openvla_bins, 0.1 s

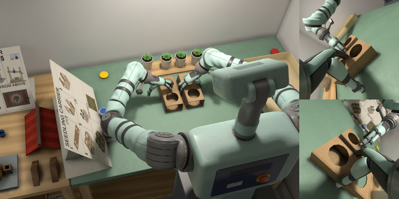R 198 -54 1680, 10 57 82, -97 24 -5, 81, tips 13 -6 105, 18 91 102, 4 92 103. L 48 -36 1643, 10 56 82, -97 23 -5, 81, tips 13 14 102, 18 -92 103, 4 -93 104. Base. Camera 1363, 1 -59 -81

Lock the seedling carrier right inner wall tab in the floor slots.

128 128 128 128 128 128 221 128 130 129 128 127 129 128 128 128 128 128 128 128 128 128 255 128 128 128 128 128 128 128 128 128 128 128 128
